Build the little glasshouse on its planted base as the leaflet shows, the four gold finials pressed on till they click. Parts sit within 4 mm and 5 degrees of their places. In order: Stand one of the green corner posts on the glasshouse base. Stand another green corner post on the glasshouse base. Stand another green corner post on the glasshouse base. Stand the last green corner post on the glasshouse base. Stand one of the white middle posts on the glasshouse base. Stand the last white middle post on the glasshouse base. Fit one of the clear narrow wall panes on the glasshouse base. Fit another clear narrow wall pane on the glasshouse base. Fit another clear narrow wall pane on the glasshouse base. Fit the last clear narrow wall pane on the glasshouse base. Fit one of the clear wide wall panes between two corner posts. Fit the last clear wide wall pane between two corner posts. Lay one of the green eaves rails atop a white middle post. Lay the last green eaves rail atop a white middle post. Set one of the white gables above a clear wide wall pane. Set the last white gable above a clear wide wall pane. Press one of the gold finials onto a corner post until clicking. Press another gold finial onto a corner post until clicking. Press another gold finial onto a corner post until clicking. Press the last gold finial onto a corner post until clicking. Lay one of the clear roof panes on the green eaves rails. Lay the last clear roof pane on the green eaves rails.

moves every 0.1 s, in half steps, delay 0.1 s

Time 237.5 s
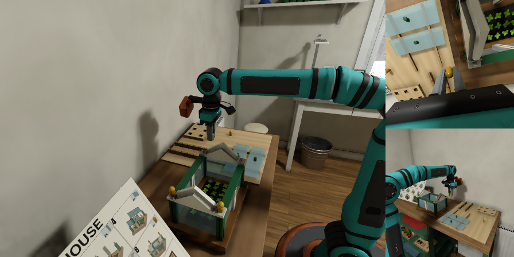C528 R510615435500600500457500410017

R463506440
R479522466
R494520487
hold
hold
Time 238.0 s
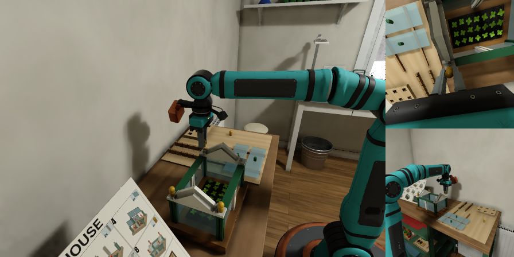C528 R502616423500600500457500410017

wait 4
R503498501
hold
hold
R503506501502500499500
R502514499
R500522500
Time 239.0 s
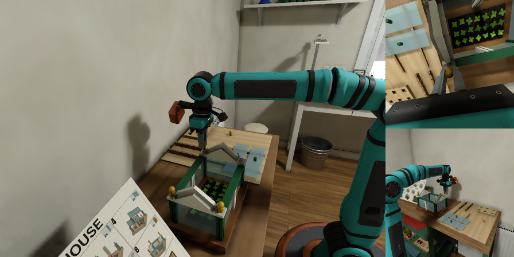C528 R502616423500600500457500410017

R500526500
R500524500
R503520501
R504516498
R502516499
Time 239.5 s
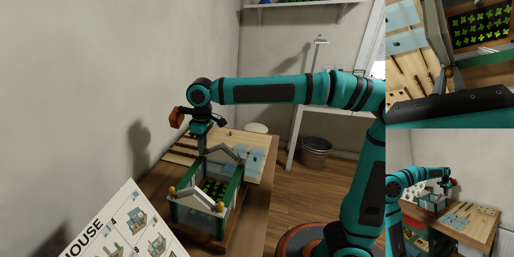C528 R502622423501600500457501410017

R502518499
R500522500
hold
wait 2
R503510501
R503500501
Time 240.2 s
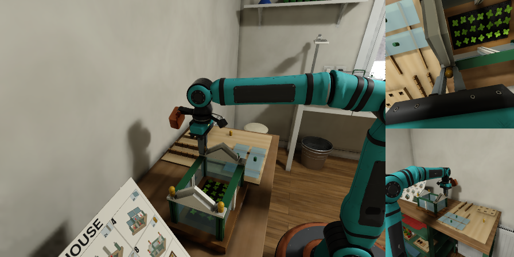C528 R502622423500600500457500410017

R502496499
R502492499
hold
hold
hold
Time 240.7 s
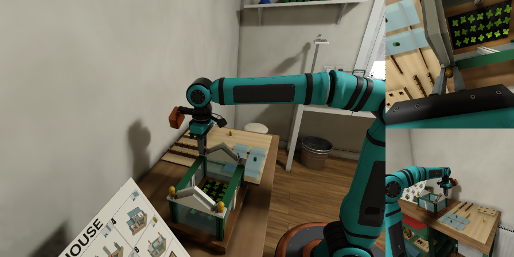C528 R502622423501600500457500409017

hold
R503498501
R503500501500500500513
R502502499
R502500499
hold
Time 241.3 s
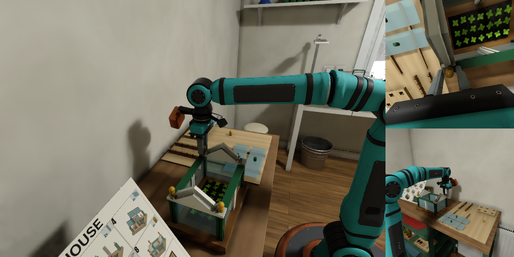C528 R502622423500600500457500410030

R502496499
R502486499
R503470501
R504444503
R508430512
R520444539
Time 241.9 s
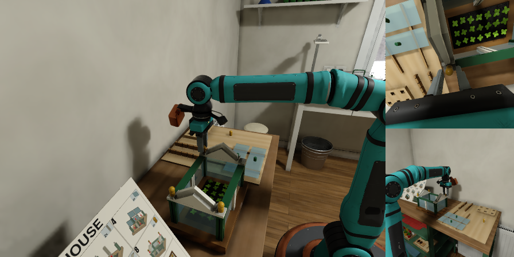C528 R502618424500600500457500410030

R537474569
R551506600
R559526616
R562534623
R563538625502502499503
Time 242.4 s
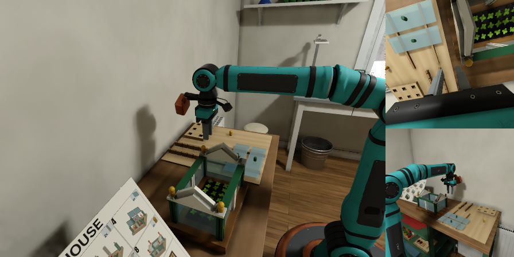C528 R509613437500600500457500410030

R565538624
R563538625
R564540625500500500500
R562540625
R564540625
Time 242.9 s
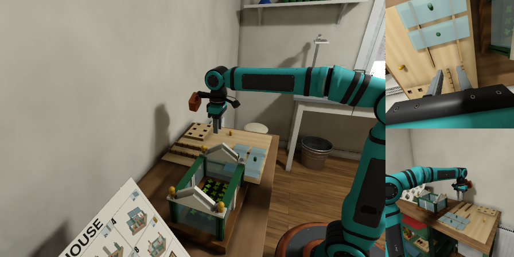C528 R521621463500600500457500410033

R564538625
R564538625
R564538625
R562540626
R562540621
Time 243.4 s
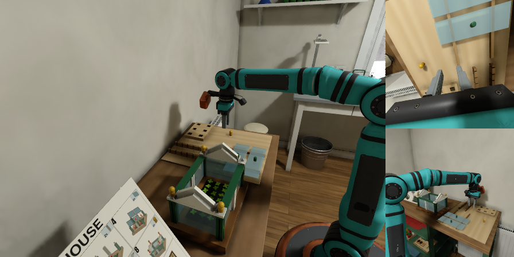C528 R534630488500600499457499410033

R554550609
R545560589
R529560557
R516550530
R508528507
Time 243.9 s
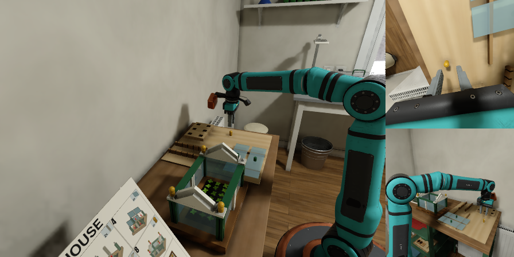C528 R544640510500600499457499410033

R503512501
hold
hold
hold
hold
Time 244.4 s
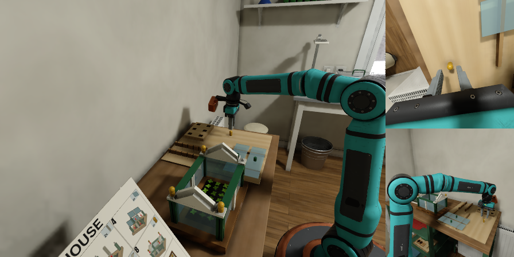C528 R545644511500600500457500410033

hold
hold
hold
R500496496
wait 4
R504512498
R504526498
R504546498
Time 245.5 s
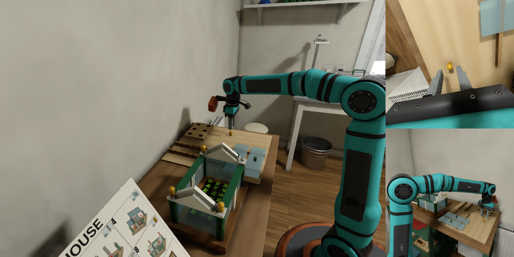C528 R545645511500600500457500410033

R501556497
R501550497
R501538497
R501518497
R501506497501500502500
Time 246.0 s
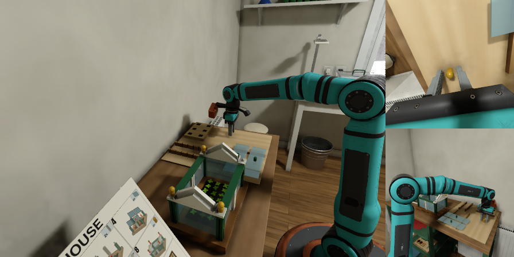C528 R545655511501600500457500410033

R501500497
R501498497501500502467
R501498497500500500500
hold
hold
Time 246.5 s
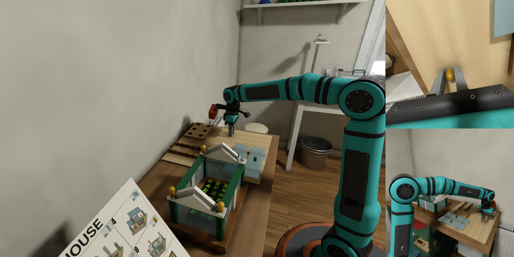C528 R545656511500600500457500410017

R501496497
R501484497
R501470493
R500458471
R497452444
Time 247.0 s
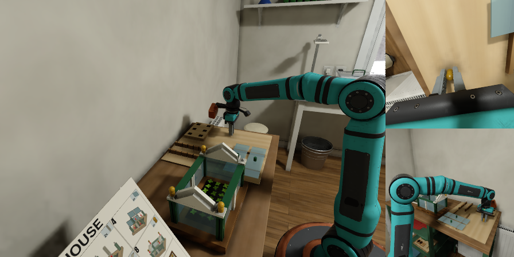C528 R545654510500600500457500410016

R495446407
R492444382
R492442367
R490442363
R492442362
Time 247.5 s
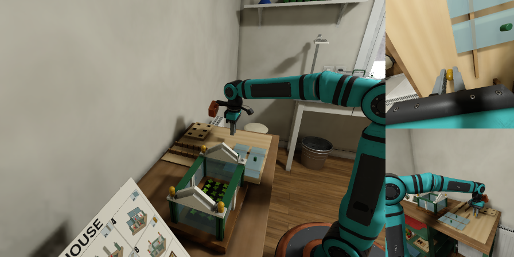C528 R544643491500600500457500410016

R492442362
R492442362
R492442362
R492442362
R492440362
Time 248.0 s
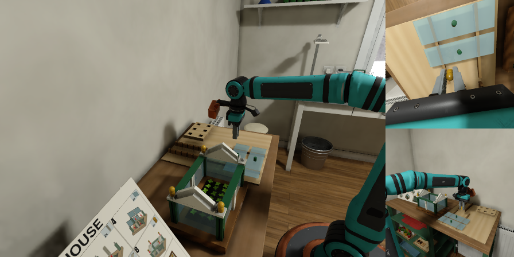C528 R542632463500600501457501410016

R492442362
R490442363
R490442363
R490442363
R492442362
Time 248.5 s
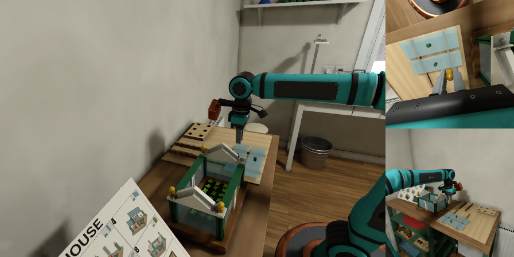C528 R540620435500600501457501410016

R491444365
R493462375
R492484391
R495508425
R497522457
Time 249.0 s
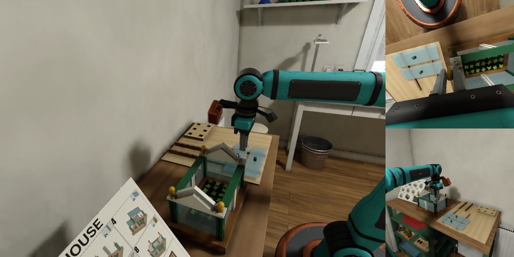C528 R538613410500600501457501410016

R501522484
R502514495
hold
hold
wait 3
R501498502
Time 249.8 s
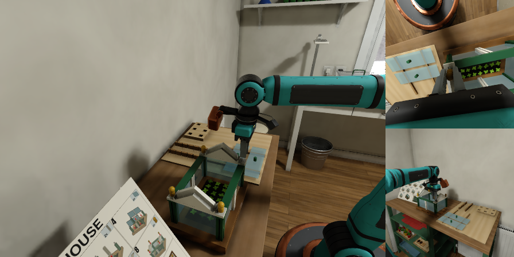C528 R538616406500600500457500410016

hold
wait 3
R504508498
R504516498502500499500
R504524498
R503526501
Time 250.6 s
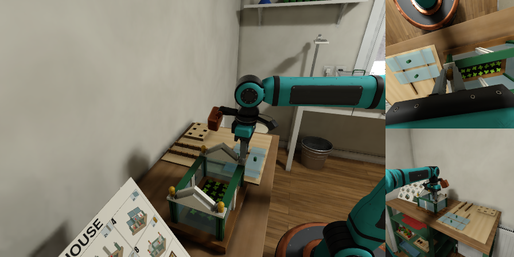C528 R538617407500600500457500410016

R503524501
R503520501
R502518499
R502518499
R502520499
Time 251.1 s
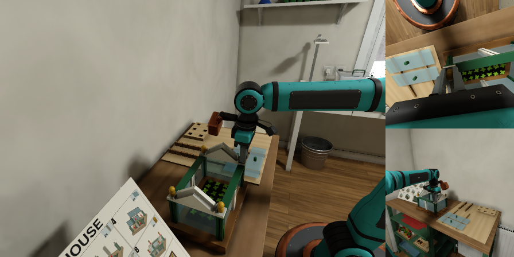C528 R538622407500600501457501410016

R502524499
hold
hold
hold
R500512500
R500502500
